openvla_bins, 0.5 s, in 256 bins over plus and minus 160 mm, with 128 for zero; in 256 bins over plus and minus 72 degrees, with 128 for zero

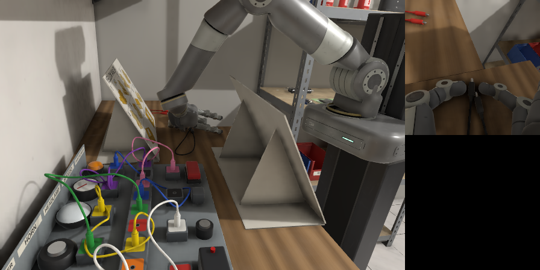R -50 -33 1118, 17 32 93, 99 -5 -16, 21, tips 0 -23 157, 30 125 157, 0 21 160, -30 124 157. Base. Camera 1267, 6 -92 -38

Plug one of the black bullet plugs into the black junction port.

128 128 128 128 128 128 14 128 134 128 128 128 128 128 121 128 128 128 128 128 128 128
